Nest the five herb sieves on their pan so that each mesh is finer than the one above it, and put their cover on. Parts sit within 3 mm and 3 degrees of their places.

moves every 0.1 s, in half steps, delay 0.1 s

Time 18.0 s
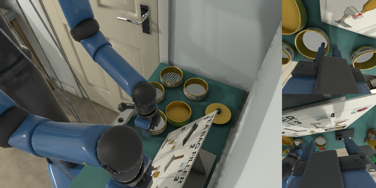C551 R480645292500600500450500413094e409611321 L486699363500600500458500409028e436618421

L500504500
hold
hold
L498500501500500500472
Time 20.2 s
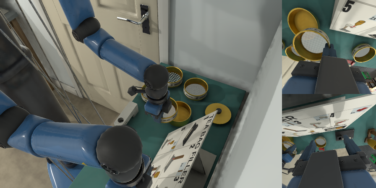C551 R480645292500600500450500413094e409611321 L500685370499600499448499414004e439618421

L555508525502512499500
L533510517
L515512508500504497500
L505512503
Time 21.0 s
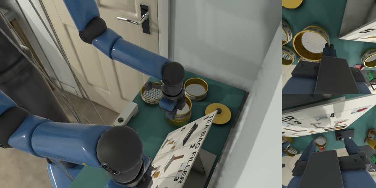C551 R480645292500600500450500413094e409611321 L508689374500600500443500418004e443617419

hold
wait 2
L503504503
L504508505
L504512505
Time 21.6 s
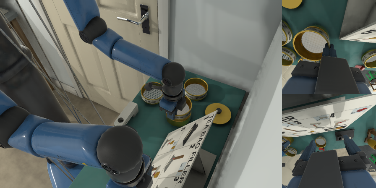C551 R480645292500600500450500413094e409611321 L509690374500600500443500418004e443617419

L501514502
L500514500
L500514500
hold
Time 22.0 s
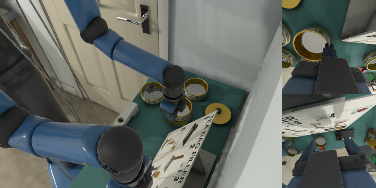C551 R480645292500600500450500413094e409611321 L509693374500600500443500418004e444617418

L498502501
hold
hold
L498502501500500500524
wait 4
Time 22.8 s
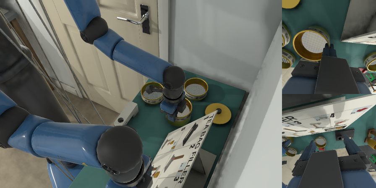C551 R480645292500600500450500413094e409611321 L509694375500600500443500418012e444617418

hold
hold
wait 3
L500484500
L497468497
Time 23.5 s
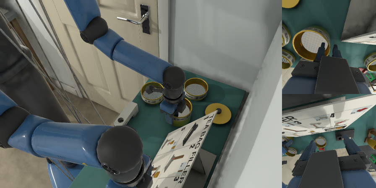C551 R480645292500600500450500413094e409611321 L509694375500600500443500418028e444617418

L484454487
L468450475
L446472454
L427502438501500502500
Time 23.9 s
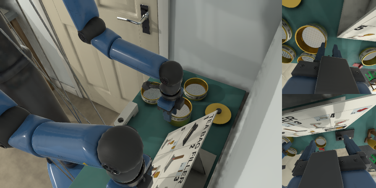C551 R480645292500600500450500413094e409611321 L504684370501600500443500418028e440617419

L419514432
L418516431
L418516431
L421516434
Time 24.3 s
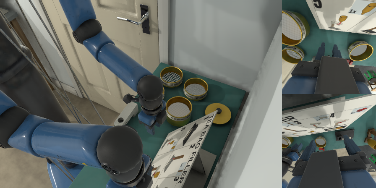C551 R480645292500600500450500413094e409611321 L486687356500600501443501418028e437618417

L426514440
L438512448
L455508462
L472504476
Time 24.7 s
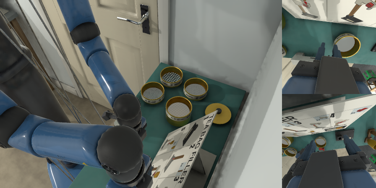C551 R480645292500600500450500413094e409611321 L472690344500600501443501418028e437617413

L488502489
hold
hold
L497522497
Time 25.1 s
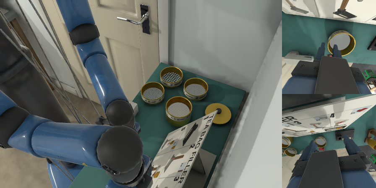C551 R480645292500600500450500413094e409611321 L469690342500600500443500418028e437617413

L495546497
L496548498
L499536498
L500520500
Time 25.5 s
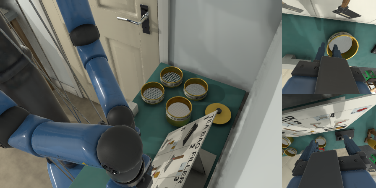C551 R480645292500600500450500413094e409611321 L468699341500600500443500418028e438616410

L500506500
hold
hold
L500500500500500500472
L500500500
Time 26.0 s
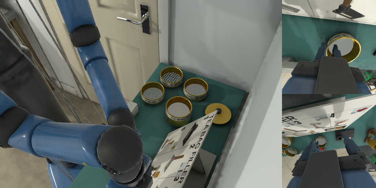C551 R480645292500600500450500413094e409611321 L468700341500600500443500418028e438616410

hold
hold
hold
hold
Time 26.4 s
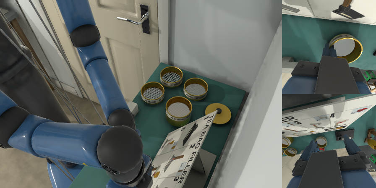C551 R480645292500600500450500413094e409611321 L469700341500600500443500418004e438616410

hold
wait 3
L500486500
L500468500
L501442502
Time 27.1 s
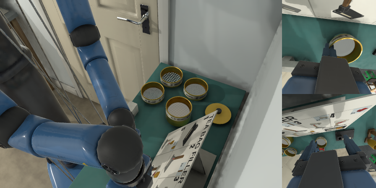C551 R480645292500600500450500413094e409611321 L469697341500600500443500418004e437617411

L505424509500498500500
L527434532500492500500
L549454555500484500500
L561470572500480500500
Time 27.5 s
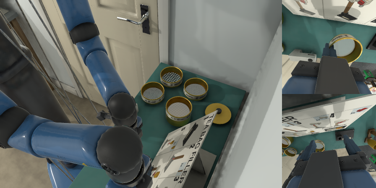C551 R480645292500600500450500413094e409611321 L474684347500600500448500414004e436618417

L564476576500480500500
L566480575500480500500
L565480574502480499500
L566480575502478499500
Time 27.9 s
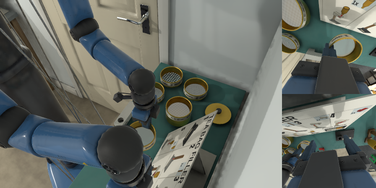C551 R480645292500600500450500413094e409611321 L489679364500600500462499408004e434618423

L564482576502478499500
L564486576500478500500
L566490578500480500500
L567494577502480499500
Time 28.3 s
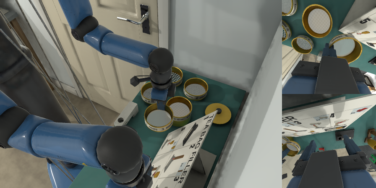C551 R480645292500600500450500413094e409611321 L503676380499600499477499403004e436618424

L565498574502480499500
L557504564502484499500
L545512551502488499500
L529516531500492500500
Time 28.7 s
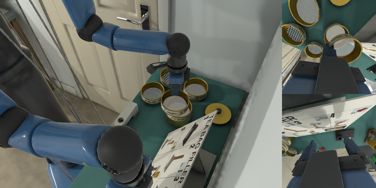C551 R480645292500600500450500413094e409611321 L515677394500600500489500401004e441618424

L513516515500496500500
L504512505
L501508502
L501506502499500498500
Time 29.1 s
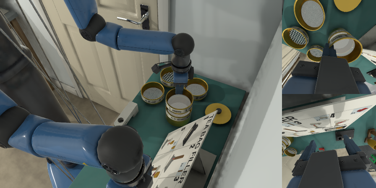C551 R480645292500600500450500413094e409611321 L517680396500600500491500400004e442618423

L500504500
hold
L500500500
hold
hold
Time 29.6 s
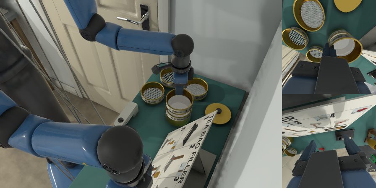C551 R480645292500600500450500413094e409611321 L517681396500600500491500400004e442618424

L498508501
L496518501500498500500
L497520500
L500518500
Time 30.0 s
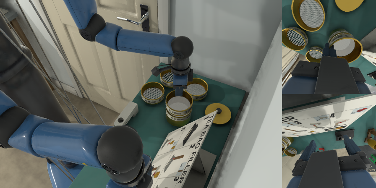C551 R480645292500600500450500413094e409611321 L517684396500600500492500400004e442618423

L500510500
hold
hold
L500500500500500500524
hold
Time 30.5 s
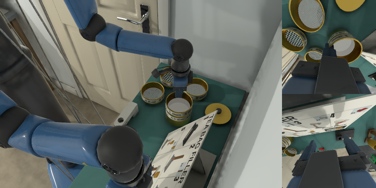C551 R480645292500600500450500413094e409611321 L517685396500600500492500400004e442618423

hold
hold
hold
hold
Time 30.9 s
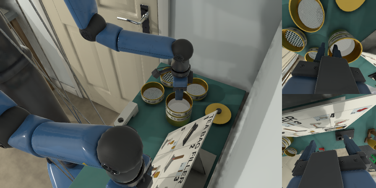C551 R480645292500600500450500413094e409611321 L517686396500600500492500400028e442618423

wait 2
L498488501
L500474500
L507454502500498500500
L518444506500496500500
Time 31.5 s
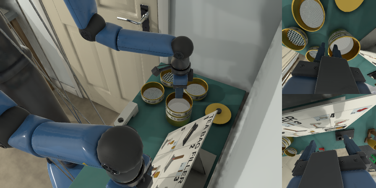C551 R480645292500600500450500413094e409611321 L517680397500600500492500400028e442618423

L544466512500492500500
L568498516500488500500
L572526518501486502500
L567544517500486500500
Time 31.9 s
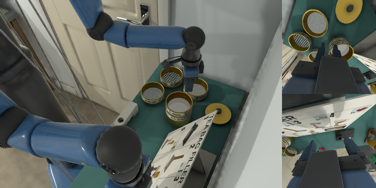C551 R480645292500600500450500413094e409611321 L530678400500600500500500400028e453615421

L550552513500488500500
L532552510500490500500
L518538506500492497500
L507522502
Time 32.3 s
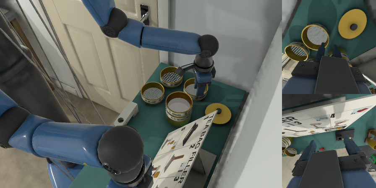C551 R480645292500600500450500413094e409611321 L538689402500600500508500400028e462612420

L503510500
L500504500500500500500
L500500500
hold
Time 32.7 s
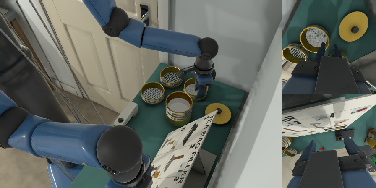C551 R480645292500600500450500413094e409611321 L538690402500600500509500400028e463612420

L500504500
L497524503
L497542505
L498546504
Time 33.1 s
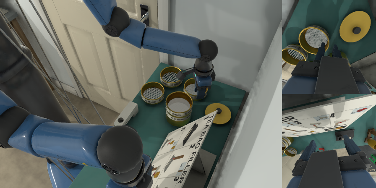C551 R480645292500600500450500413094e409611321 L538695403500600500509500400028e464611420

L500536500
L500520500
hold
hold
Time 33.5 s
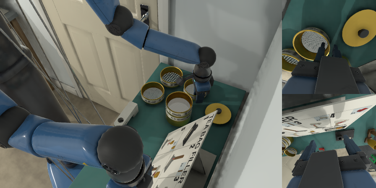C551 R480645292500600500450500413094e409611321 L538701403500600500509500400028e467610419

hold
L498500501500500500472
L500500500
hold
hold
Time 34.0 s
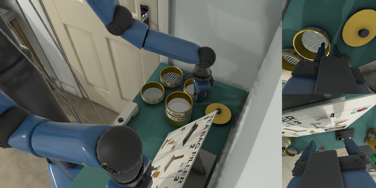C551 R480645292500600500450500413094e409611321 L538700403500600500509500400028e467610419

hold
hold
hold
hold
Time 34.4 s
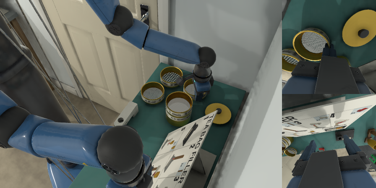C551 R480645292500600500450500413094e409611321 L538701403500600500509500400004e467610419

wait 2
L500484500
L500466500
L497438500
L493414495
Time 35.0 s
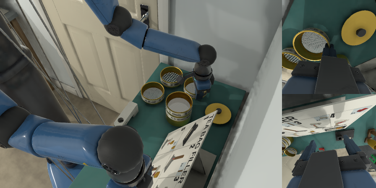C551 R480645292500600500450500413094e409611321 L538695403500600500509500400004e463612420

L486404480
L475408464
L461422444
L451438429
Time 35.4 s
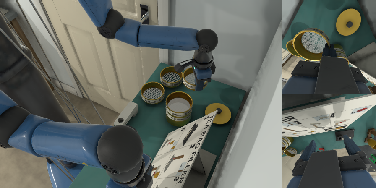C551 R480645292500600500450500413094e409611321 L534675397501600500509500400004e456614419

L443460420
L442480416
L447496424
L458506441
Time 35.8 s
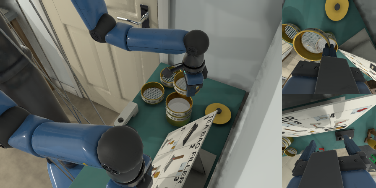C551 R480645292500600500450500413094e409611321 L522668380500600500509500400004e451615416

L473514462
L486516480
L494514492
L497510497
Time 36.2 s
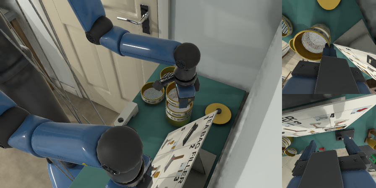C551 R480645292500600500450500413094e409611321 L517671373500600500509500400004e449615415

L499506498
L500504500
hold
hold
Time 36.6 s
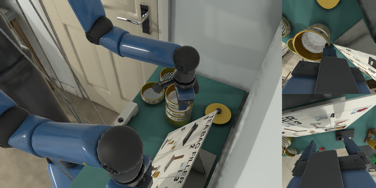C551 R480645292500600500450500413094e409611321 L517673372500600500509500400004e450615415

hold
L500508500
L499518498
L497520500
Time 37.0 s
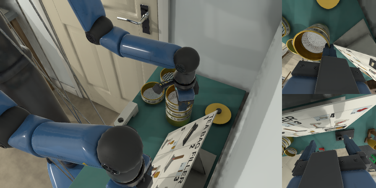C551 R480645292500600500450500413094e409611321 L517675372500600500509500400004e450615415

L498518501
hold
L500502500
hold
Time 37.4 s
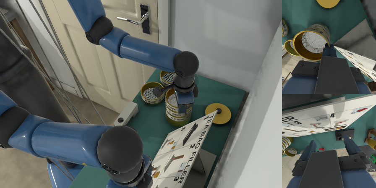C551 R480645292500600500450500413094e409611321 L517677372500600500509500400004e450615415

hold
L500500500500500500524
hold
hold
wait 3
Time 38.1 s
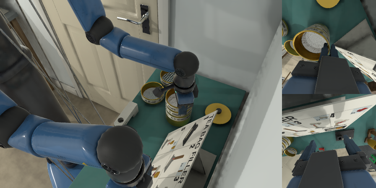C551 R480645292500600500450500413094e409611321 L517678372500600500509500400026e450615415

hold
hold
L498484501
L497468503
L488450513500502497500
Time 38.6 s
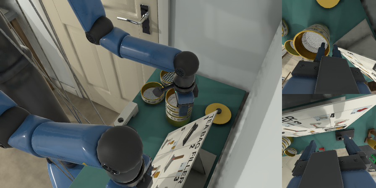C551 R480645292500600500450500413094e409611321 L517675372500600500509500400028e449615415

L474442528500504494500
L452460548500506494500
L433488567501510492500
L428514573501510489500
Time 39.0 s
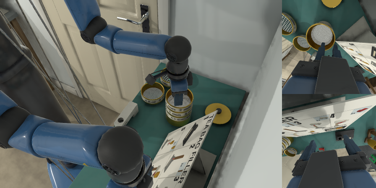C551 R480645292500600500450500413094e409611321 L509666380504600500505500400028e437618424

L429534571501510489500
L439556562502512490500
L450572550501510492500
L461576538501508492500
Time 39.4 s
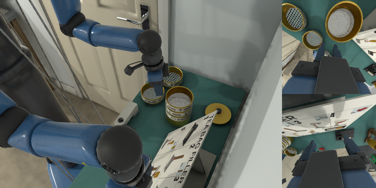C551 R480644293500600500450500413094e409611321 L495675394512599500496500400028e417617435

L474570528499508493500
L483552517499506496500
L489532509499502496500
L495514504
